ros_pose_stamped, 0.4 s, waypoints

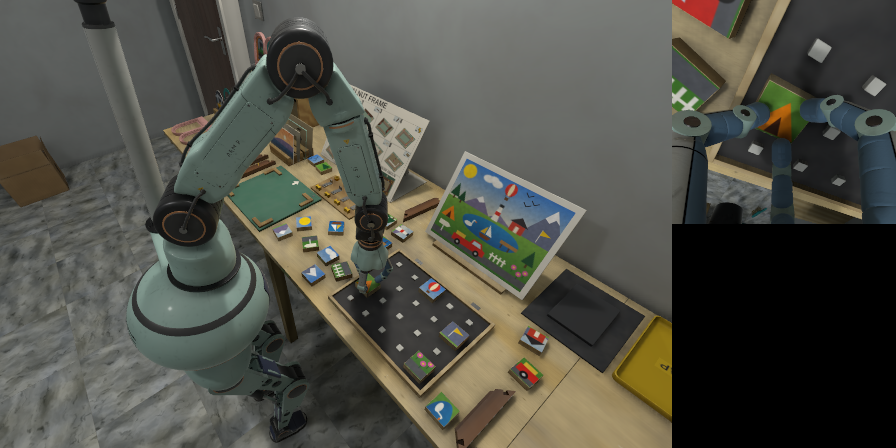R 320 -172 42, 0 0 -100, 9 -100 0, 32, tips 0 -22 144, 22 11 144, -23 10 145. Base. Camera -41 -633 805, 37 63 -69, 85 -53 -4
pose: {position: {x: 0.3204, y: -0.1720, z: 0.0422}, orientation: {x: 0.999, y: 0.047, z: 0.002, w: 0.002}}
gripper: {position: 0.0317}
thumb: {thumb_x: 0.0000, thumb_y: -0.0219, thumb_z: 0.1438}
index: {index_x: 0.0221, index_y: 0.0109, index_z: 0.1443}
middle: {middle_x: -0.0227, middle_y: 0.0105, middle_z: 0.1447}
base: {forward: 0.0000, left: 0.0000, turn_left: 0.000}

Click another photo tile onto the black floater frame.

pose: {position: {x: 0.3203, y: -0.1719, z: 0.0429}, orientation: {x: 0.999, y: 0.051, z: 0.002, w: 0.003}}
gripper: {position: 0.0278}
thumb: {thumb_x: 0.0000, thumb_y: -0.0261, thumb_z: 0.1467}
index: {index_x: 0.0228, index_y: 0.0131, index_z: 0.1466}
middle: {middle_x: -0.0225, middle_y: 0.0129, middle_z: 0.1468}
base: {forward: -0.0004, left: 0.0003, turn_left: 0.000}
